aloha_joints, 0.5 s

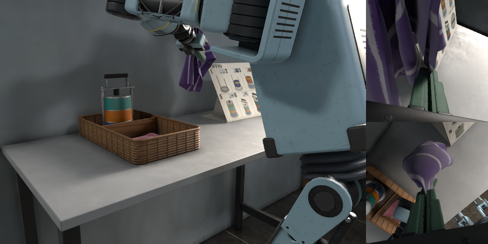R joints 141 11 -99 56 117 -107 81, 543 -103 451, -1 -3 -100, -58 -81 3, 2. L joints 121 23 -101 97 109 -29 -10, 510 -90 296, 18 -80 -58, -98 -22 0, 2. Torso joints 468. Base. Camera -365 800 304, 73 -65 -22, -67 -74 0
[2.106, 0.410, -1.760, 1.701, 1.905, -0.500, -0.183, 0.02, 2.457, 0.199, -1.724, 0.975, 2.045, -1.875, 1.419, 0.02, 0.468, 0.000, 0.000, 0.000]

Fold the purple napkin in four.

[2.105, 0.410, -1.759, 1.701, 1.906, -0.500, -0.183, 0.00, 2.457, 0.199, -1.724, 0.975, 2.045, -1.875, 1.419, 0.04, 0.468, 0.000, 0.000, 0.000]
